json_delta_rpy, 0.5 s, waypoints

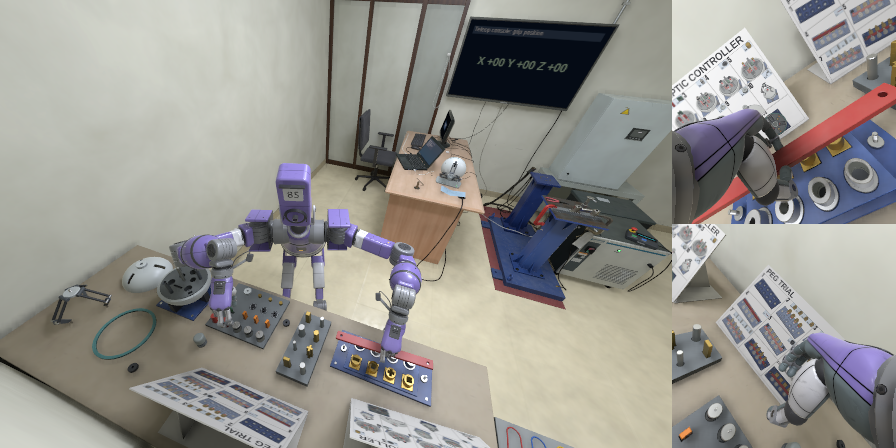R 530 -198 242, 0 0 -100, 100 0 0, 54, tips 15 13 124, 24 81 125, 6 81 125, -10 40 66. L 611 326 108, 0 -3 -100, -94 34 -1, 14, tips 18 -27 106, 18 -67 108, 6 -45 62, -10 -43 56. Base. Camera 985 86 1000, -77 8 -63, 5 100 6

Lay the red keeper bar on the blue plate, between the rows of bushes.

{"right": {"position": {"x": -0.3, "y": -0.2, "z": 0.1}, "thumb": {"thumb_x": 0.0, "thumb_y": -0.1, "thumb_z": 0.0}, "index": {"index_x": -0.4, "index_y": 0.0, "index_z": 0.0}, "middle": {"middle_x": 0.3, "middle_y": 0.4, "middle_z": 0.0}, "ring": {"ring_x": -0.1, "ring_y": 0.5, "ring_z": -0.5}}, "left": {"position": {"x": 8.7, "y": 14.1, "z": -53.8}, "rotation": {"roll": -0.4, "pitch": -0.3, "yaw": -2.0}, "grip": 0.00, "thumb": {"thumb_x": 0.5, "thumb_y": -9.0, "thumb_z": -3.9}, "index": {"index_x": 1.3, "index_y": 9.3, "index_z": -4.0}, "middle": {"middle_x": 0.0, "middle_y": 0.0, "middle_z": -0.1}, "ring": {"ring_x": 0.0, "ring_y": 0.0, "ring_z": -0.1}}, "base": {"forward": 0.0, "left": -0.2, "turn_left": 0.0}}
